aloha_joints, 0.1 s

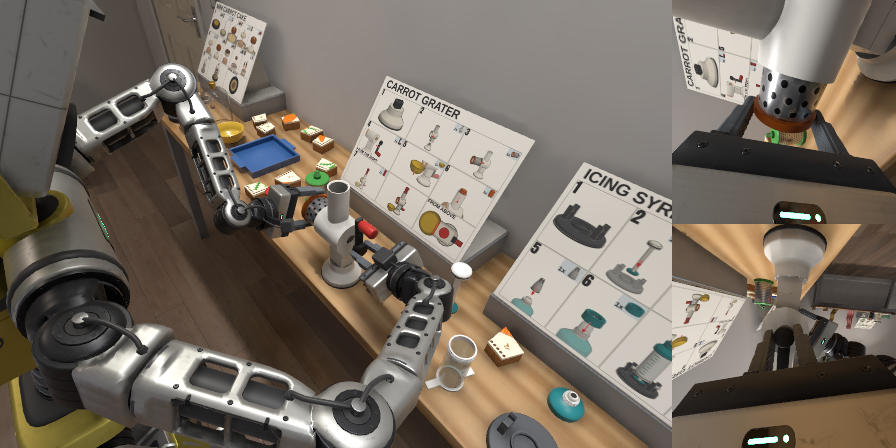R joints 78 55 -95 79 -14 57 63, 514 -159 985, 10 95 -29, -95 0 -31, 26. L joints 106 8 -128 114 23 -85 -140, 516 22 985, 94 0 -34, -34 0 -94, 76. Torso joints 412. Base. Camera 132 -565 1558, 45 59 -67, 79 -61 0
[1.854, 0.135, -2.239, 1.984, 0.410, -1.479, -2.444, 0.69, 1.368, 0.957, -1.665, 1.371, -0.246, 0.990, 1.098, 0.24, 0.412, 0.000, 0.000, 0.000]

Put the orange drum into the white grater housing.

[1.846, 0.102, -2.223, 1.955, 0.432, -1.483, -2.456, 0.60, 1.367, 0.956, -1.664, 1.369, -0.245, 0.992, 1.097, 0.00, 0.412, 0.000, 0.000, 0.000]
